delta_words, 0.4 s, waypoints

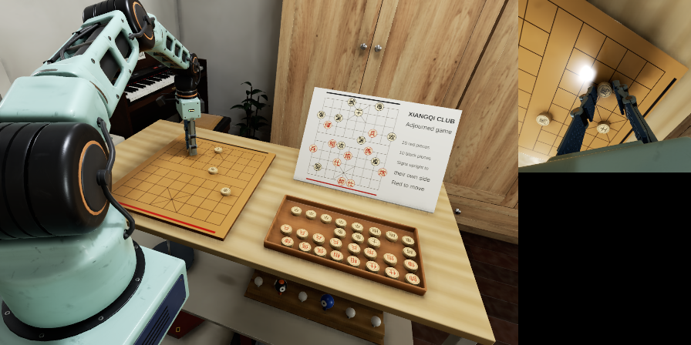R -210 500 894, 0 100 0, -41 0 91, 35. Base. Camera 1306, 3 55 83, 100 -6 0

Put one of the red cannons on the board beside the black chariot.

R right 20 up 30 near 10 tipaway 0 close 1 B500500500
